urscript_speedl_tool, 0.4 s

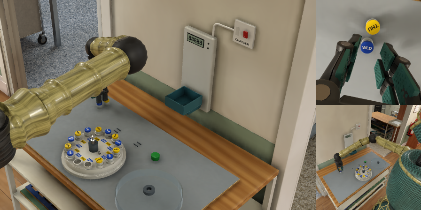R -229 1164 1699, 0 100 -1, 59 -1 -80, 34. Base. Camera 1243, 1 58 81, 100 -2 0

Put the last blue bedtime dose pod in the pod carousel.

speedl(in_tool([0.002, -0.010, 0.062, 0.00, 0.01, 0.29]), a=5)
rq_move(177)
set_base([0.000, 0.000, 0.000])
